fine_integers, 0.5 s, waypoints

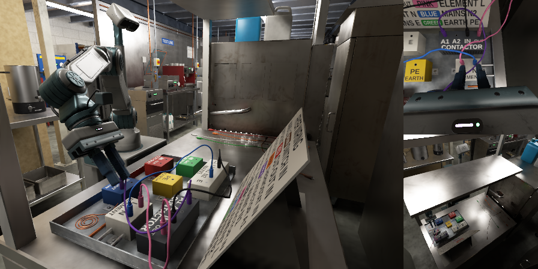R 532 -523 139, 60 0 -80, 7 -100 6, 21. Base. Camera 866 -839 356, -39 88 -28, 91 41 1
53237,-52340,13861,29468,1298,9880,2067,0,0,0

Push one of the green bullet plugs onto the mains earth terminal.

54590,-43337,19703,27571,6164,9775,2067,5,1,9
